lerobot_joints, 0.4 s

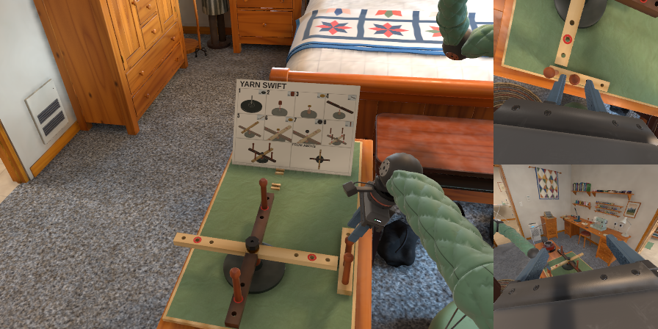R joints 55 35 -21 135 -102 58 -3, 595 -43 668, 37 93 -7, 90 -33 28, 110. L joints 47 83 -69 139 -133 75 83, 534 415 169, 37 13 -92, 35 -94 1, 37. Torso joints 813. Camera 365 1142 964, 42 -66 -62, -86 -50 -6
{"right_j1.pos": 54.6, "right_j2.pos": 34.6, "right_j3.pos": -21.4, "right_j4.pos": 135.0, "right_j5.pos": -101.8, "right_j6.pos": 58.3, "right_j7.pos": -2.8, "right_grip.pos": 100, "left_j1.pos": 47.4, "left_j2.pos": 83.0, "left_j3.pos": -69.0, "left_j4.pos": 139.1, "left_j5.pos": -133.0, "left_j6.pos": 75.4, "left_j7.pos": 82.6, "left_grip.pos": 33, "t1.pos": 812.9}

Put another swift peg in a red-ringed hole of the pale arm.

{"right_j1.pos": 54.6, "right_j2.pos": 34.6, "right_j3.pos": -21.4, "right_j4.pos": 135.0, "right_j5.pos": -101.8, "right_j6.pos": 58.3, "right_j7.pos": -2.8, "right_grip.pos": 100, "left_j1.pos": 44.7, "left_j2.pos": 81.4, "left_j3.pos": -70.5, "left_j4.pos": 136.7, "left_j5.pos": -137.2, "left_j6.pos": 73.5, "left_j7.pos": 83.4, "left_grip.pos": 33, "t1.pos": 812.9}
